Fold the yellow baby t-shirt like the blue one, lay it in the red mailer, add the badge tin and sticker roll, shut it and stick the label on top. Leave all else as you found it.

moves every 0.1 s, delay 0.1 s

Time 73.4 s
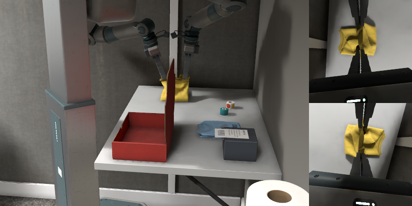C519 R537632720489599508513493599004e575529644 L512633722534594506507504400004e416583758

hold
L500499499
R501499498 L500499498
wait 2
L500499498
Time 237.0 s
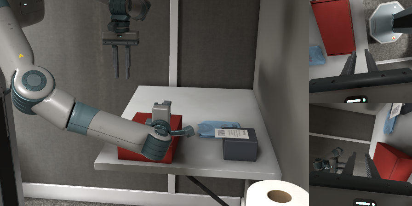C519 R512610551515500599500600500031e425574487 L472602612500600500401500514030e483545696

L497498501 B549500499
B548500500
B546500500
B541500499
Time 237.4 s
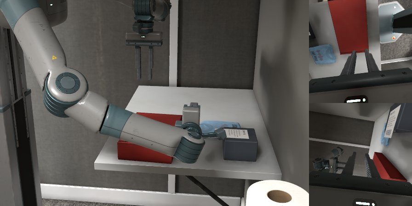C519 R533610547515500599500600500031e445574484 L493602609500600500401500514030e504545693

B534500499
B525500499
B516500500
hold
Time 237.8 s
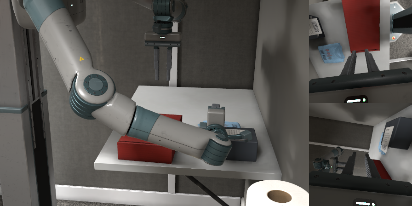C519 R549610545515500599499600500031e460574481 L508602607500600500401500515030e520545690

hold
hold
hold
hold
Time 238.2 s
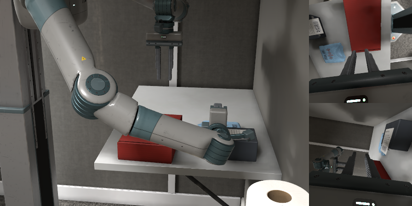C519 R549610545515500599500600500031e461574481 L508601607500600500401500515030e521545690

hold
hold
hold
hold
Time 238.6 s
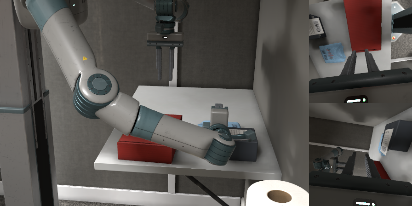C519 R550610545515500599500600500031e462574481 L509602607500600500401500515030e521545690

hold
hold
hold
hold
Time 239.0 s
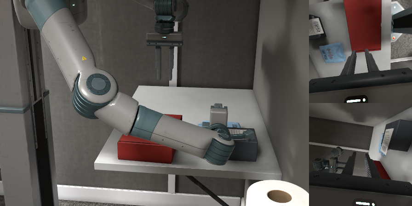C519 R550610545515500599500600500031e462574481 L509602607500600500401500515030e521545690

R499501501 L499501501
R498506501e503508502 L499507501e500508500
R498515501e503516502 L499515501e500516500
R499523501e503523503 L499524501e500524500
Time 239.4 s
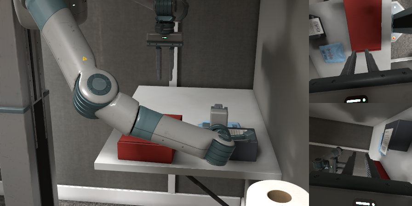C519 R550611545515500599500600500031e462575482 L509603607500600500401500515030e521545690

R500529500e505526506 L499530500e499528501
R500530501e505527506 L499531500e499528501
R499527501e504526504 L499527501e499527500
R498525501e503525503 L499525501e500526500
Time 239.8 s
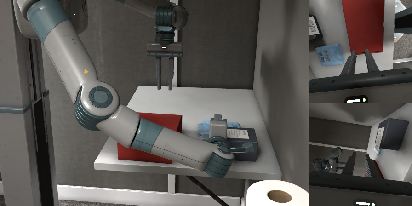C519 R550621545515500599500600500031e462584482 L509613607500600500401500515030e521555690

R498523501e503524502 L499523501e500525500
R498523501e503524502 L499524501e500524500
R499523501e503524502 L499523501e500524500
R499522500e503524502 L499523501e501524500
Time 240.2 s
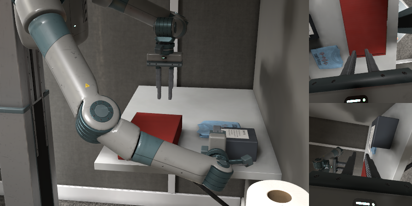C519 R550630545515500599500600500031e462593482 L509622607500600500401500515030e521564691

R499519500e501524499 L499520500e502522499
R499512501e500519497 L499513500e502517499
hold
hold
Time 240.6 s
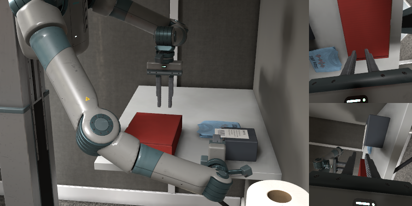C519 R550637545515500599500600500031e462601482 L509629607500600500401500515030e521572690

hold
hold
hold
hold
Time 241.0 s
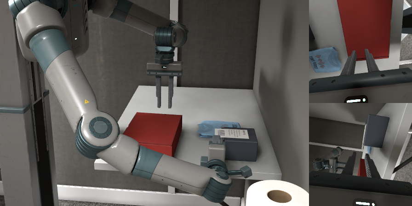C519 R550637545515500599500600500031e462602481 L509629607500600500401500515030e521572690

R499500502
R500500504
R500501506
R501501507
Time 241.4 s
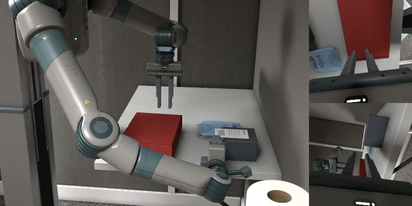C519 R550638546515500599500600500031e462602482 L509629607500600500401500515030e521572690

R501501507
R500500507
R500500507
R500500508
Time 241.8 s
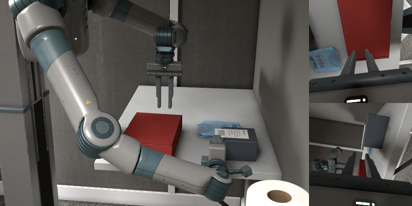C519 R550638548515500599500600500031e462602483 L509629607500600500401500515030e521572690

R501500508
R501500508
R500500507500499500500
R500500507
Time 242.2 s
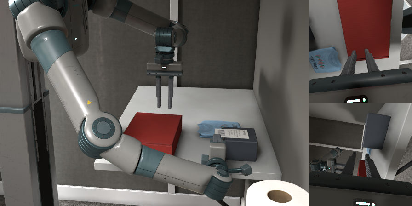C519 R551639551515500599500600500031e463603484 L509629607500600500401500515030e521572690

R500500507
R500500508
R500499508
R500499508500500500496
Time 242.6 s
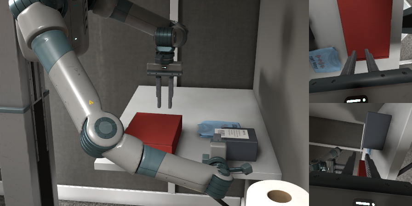C519 R551639553514500599500600500031e464604485 L509629607500600500401500515030e521572690

R500499507
R500500507500500500496
R500500508
R500499508500500499497
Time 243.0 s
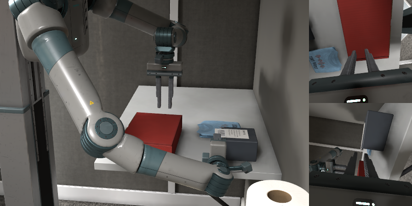C519 R552639555514500599500600500023e464604486 L509629607500600500401500515030e521572690

R500499508
R500499507
R500499507
R500499507
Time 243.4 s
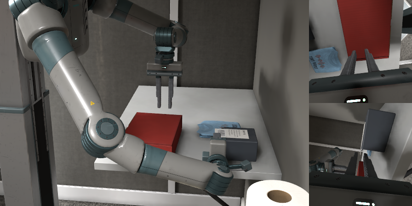C519 R552639558514499599500600501020e464605488 L509629607500600500401500515030e521572690

R500499508
R500499508
R500499508
R500498508
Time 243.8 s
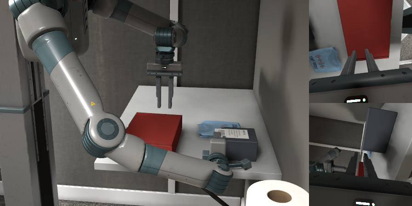C519 R552639560514499599500600500020e465605489 L509629607500600500401500515030e521572690

R500498508
R500499507
R500499507
R500499507
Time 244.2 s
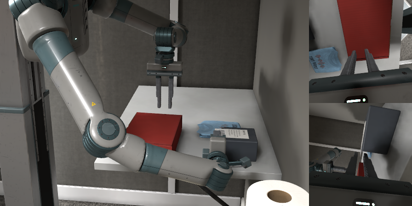C519 R553639563514499599500600501020e465606490 L509629607500600500401500515030e521572690

R500499506
hold
hold
hold
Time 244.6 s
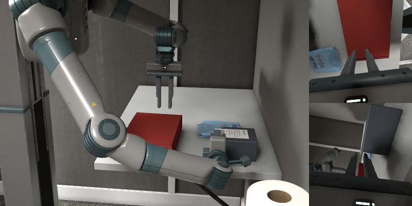C519 R553639564514499599500600501020e465606491 L509629607500600500401500515030e521572690

hold
R499499500499500500496
hold
R499498500500500500496
hold
R499498501500500500497
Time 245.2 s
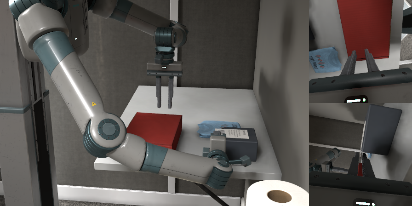C519 R553639564514500599500600500012e465606490 L509629607500600500401500515030e521572690

hold
R499499501500500500497
hold
hold
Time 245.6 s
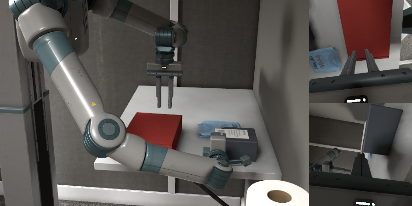C519 R553639564514500599500600500000e465606490 L509629607500600500401500515030e521572690

hold
hold
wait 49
R499498501
R498497501
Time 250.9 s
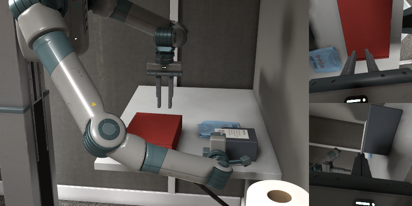C519 R553639564514499599500600501001e465606491 L509629607500600500401500515030e521572690

hold
R497496501e502496497
R497495501e501496496
R496494501
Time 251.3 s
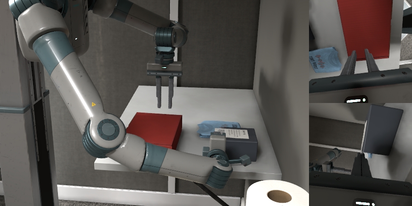C519 R553639564515500599500600500000e465606490 L509629607500600500401500515030e521572690

R496494501
R496494501
R496494500
R496494500
